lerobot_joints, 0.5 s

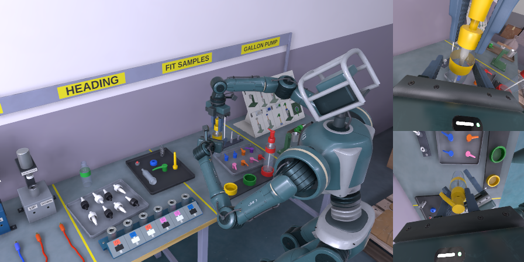R joints 110 -5 -102 48 114 -93 148, 539 41 236, -1 0 -100, -99 11 1, 30. L joints 35 23 -25 96 -93 58 -45, 543 33 170, 32 -92 -24, -94 -33 0, 71. Torso joints 346. Base. Camera -304 1161 1052, 56 -65 -51, -75 -66 0
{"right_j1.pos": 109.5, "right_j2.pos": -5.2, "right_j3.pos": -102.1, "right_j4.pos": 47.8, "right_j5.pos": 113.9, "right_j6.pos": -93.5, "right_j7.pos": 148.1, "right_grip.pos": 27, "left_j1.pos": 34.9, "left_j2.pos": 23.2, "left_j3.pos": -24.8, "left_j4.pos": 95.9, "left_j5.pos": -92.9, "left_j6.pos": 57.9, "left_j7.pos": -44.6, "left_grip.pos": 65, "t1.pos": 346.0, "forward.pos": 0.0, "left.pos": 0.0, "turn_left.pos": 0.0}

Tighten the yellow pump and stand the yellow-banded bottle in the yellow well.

{"right_j1.pos": 109.5, "right_j2.pos": -5.2, "right_j3.pos": -102.1, "right_j4.pos": 47.8, "right_j5.pos": 113.9, "right_j6.pos": -93.5, "right_j7.pos": 148.1, "right_grip.pos": 22, "left_j1.pos": 34.1, "left_j2.pos": 24.7, "left_j3.pos": -23.7, "left_j4.pos": 97.2, "left_j5.pos": -91.8, "left_j6.pos": 58.5, "left_j7.pos": -44.6, "left_grip.pos": 69, "t1.pos": 346.0, "forward.pos": 0.0, "left.pos": 0.0, "turn_left.pos": 0.0}
